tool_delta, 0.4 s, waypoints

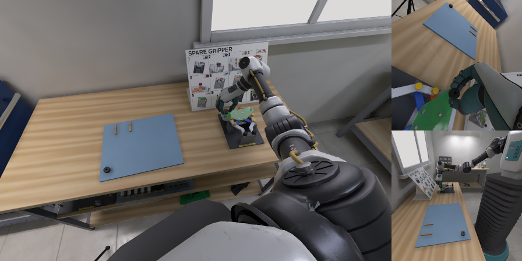R 148 605 565, 1 100 0, -99 1 -12, 18, tips 14 30 124, 24 62 125, 7 64 125, -10 40 59, -21 41 54. Base. Head -31 53. Camera 1493, 0 80 59, 100 0 0

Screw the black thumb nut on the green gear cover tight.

R501500500500500583486t503519494i499493497m500491497r500501498l500501497 B500500500 E500500
